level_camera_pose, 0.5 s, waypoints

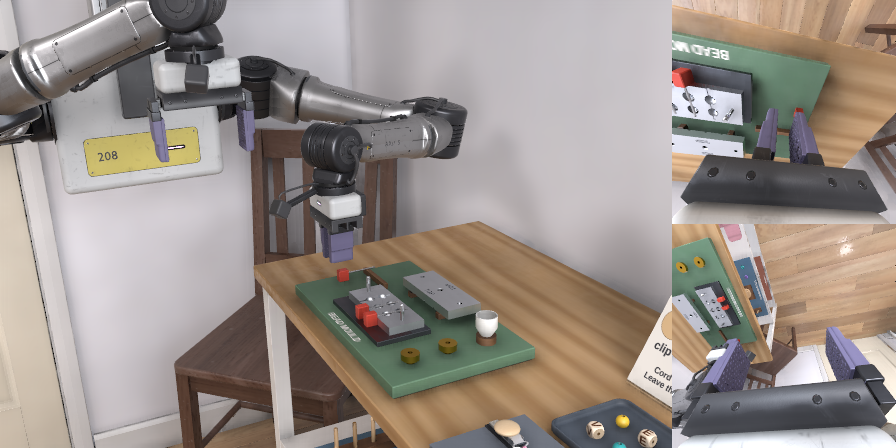R -172 203 894, 0 100 0, -93 0 -36, 94. L -18 441 1119, 1 100 -1, -39 1 92, 18. Camera 527, -2 33 94, 100 5 0
R457551474500600500407500464094 L496610530501600499461501592018

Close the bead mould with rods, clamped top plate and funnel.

L494616536500600500461500592018
